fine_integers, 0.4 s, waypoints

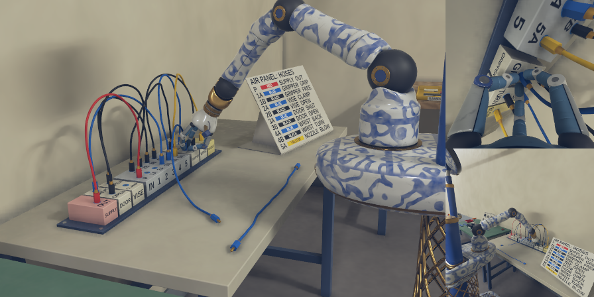R 684 -275 69, 58 -5 -81, 81 -9 58, 12, tips 0 -10 142, 15 7 145, -14 8 145. Base. Camera 110 1279 530, 27 -92 -27, -96 -27 -3
68442,-27453,6903,19601,17548,5761,1241,0,-972,14199,1508,683,14544,-1448,757,14511,0,0,0

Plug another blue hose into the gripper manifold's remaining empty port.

68759,-27648,7974,20333,18061,4965,3354,0,-2968,14897,1957,1143,14712,-1955,1136,14633,3,0,2
